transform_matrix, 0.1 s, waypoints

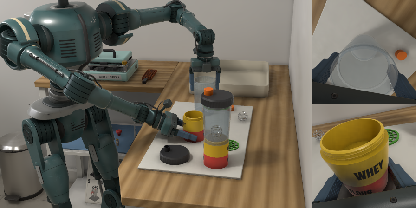R 477 219 30, 67 64 -38, 69 -72 0, 77. L 348 427 122, -1 0 -100, 62 79 -1, 93. Base. Camera 1564 -962 799, -68 63 -38, 68 73 -3
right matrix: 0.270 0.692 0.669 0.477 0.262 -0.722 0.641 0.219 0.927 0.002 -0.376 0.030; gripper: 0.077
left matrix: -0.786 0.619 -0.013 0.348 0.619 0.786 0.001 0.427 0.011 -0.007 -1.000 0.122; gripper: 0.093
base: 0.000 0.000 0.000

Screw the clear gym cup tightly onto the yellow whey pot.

right matrix: 0.269 0.701 0.660 0.477 0.269 -0.713 0.647 0.219 0.925 0.004 -0.381 0.031; gripper: 0.073
left matrix: -0.827 0.562 -0.011 0.351 0.562 0.827 0.009 0.421 0.014 0.001 -1.000 0.135; gripper: 0.083
